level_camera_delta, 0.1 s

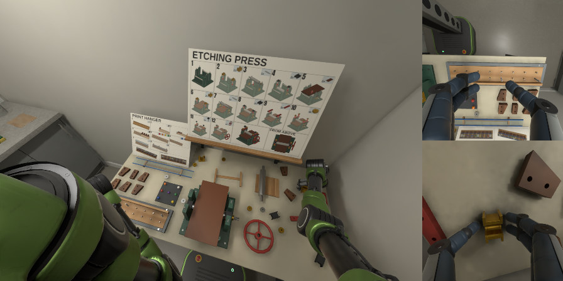R 558 894 369, -8 100 4, -91 -9 41, 43, tips 0 -30 145, 12 30 147, -12 30 146. L -436 695 204, -2 100 -7, -94 0 33, 44, tips 0 31 145, 12 -30 146, -12 -30 146. Base. Camera 1775, 0 77 64, 100 0 0

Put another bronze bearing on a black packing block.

R500502501500500500500t500500500i500500500m500500500 L500500500500500500501t500500500i500499500m500500500 B500500500
